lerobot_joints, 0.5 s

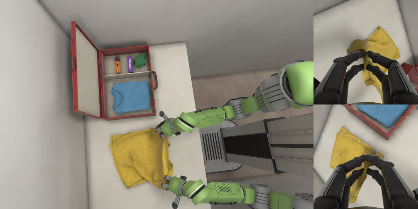R joints -9 -18 32 106 137 117 -69, 491 -151 184, 42 0 -91, -71 -61 -34, 0, tips 19 -5 147, 18 5 147, -18 5 145, -18 -7 145. L joints -14 -34 64 86 138 111 -55, 490 119 207, 42 0 -91, 77 -53 36, 0, tips 19 9 145, 18 -7 144, -18 -8 144, -18 6 144. Torso joints 834. Base. Camera 515 -77 1257, -2 -19 -98, -99 12 -1
{"right_j1.pos": -8.7, "right_j2.pos": -18.2, "right_j3.pos": 32.3, "right_j4.pos": 105.8, "right_j5.pos": 137.2, "right_j6.pos": 116.7, "right_j7.pos": -69.4, "right_grip.pos": 0, "right_thumb_x.pos": 19.0, "right_thumb_y.pos": -4.8, "right_thumb_z.pos": 146.9, "right_index_x.pos": 18.4, "right_index_y.pos": 4.6, "right_index_z.pos": 147.5, "right_middle_x.pos": -18.4, "right_middle_y.pos": 5.1, "right_middle_z.pos": 145.4, "right_ring_x.pos": -18.4, "right_ring_y.pos": -7.2, "right_ring_z.pos": 145.4, "left_j1.pos": -14.4, "left_j2.pos": -33.8, "left_j3.pos": 63.5, "left_j4.pos": 85.8, "left_j5.pos": 138.1, "left_j6.pos": 111.2, "left_j7.pos": -55.3, "left_grip.pos": 0, "left_thumb_x.pos": 18.5, "left_thumb_y.pos": 8.6, "left_thumb_z.pos": 144.8, "left_index_x.pos": 18.4, "left_index_y.pos": -6.8, "left_index_z.pos": 144.0, "left_middle_x.pos": -18.4, "left_middle_y.pos": -7.7, "left_middle_z.pos": 144.0, "left_ring_x.pos": -18.4, "left_ring_y.pos": 6.4, "left_ring_z.pos": 144.1, "t1.pos": 834.5, "forward.pos": 0.0, "left.pos": 0.0, "turn_left.pos": 0.0}

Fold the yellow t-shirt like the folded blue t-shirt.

{"right_j1.pos": -8.7, "right_j2.pos": -18.2, "right_j3.pos": 32.4, "right_j4.pos": 105.8, "right_j5.pos": 137.2, "right_j6.pos": 116.7, "right_j7.pos": -69.4, "right_grip.pos": 0, "right_thumb_x.pos": 18.8, "right_thumb_y.pos": 19.2, "right_thumb_z.pos": 132.5, "right_index_x.pos": 18.4, "right_index_y.pos": -29.9, "right_index_z.pos": 123.8, "right_middle_x.pos": -18.4, "right_middle_y.pos": -22.7, "right_middle_z.pos": 126.7, "right_ring_x.pos": -18.4, "right_ring_y.pos": 22.5, "right_ring_z.pos": 127.7, "left_j1.pos": -14.4, "left_j2.pos": -33.8, "left_j3.pos": 63.5, "left_j4.pos": 85.8, "left_j5.pos": 138.1, "left_j6.pos": 111.2, "left_j7.pos": -55.4, "left_grip.pos": 0, "left_thumb_x.pos": 18.5, "left_thumb_y.pos": -9.7, "left_thumb_z.pos": 134.8, "left_index_x.pos": 18.4, "left_index_y.pos": 17.6, "left_index_z.pos": 129.4, "left_middle_x.pos": -18.4, "left_middle_y.pos": 17.8, "left_middle_z.pos": 129.0, "left_ring_x.pos": -18.4, "left_ring_y.pos": -18.6, "left_ring_z.pos": 129.6, "t1.pos": 834.5, "forward.pos": -0.1, "left.pos": -0.2, "turn_left.pos": 0.0}
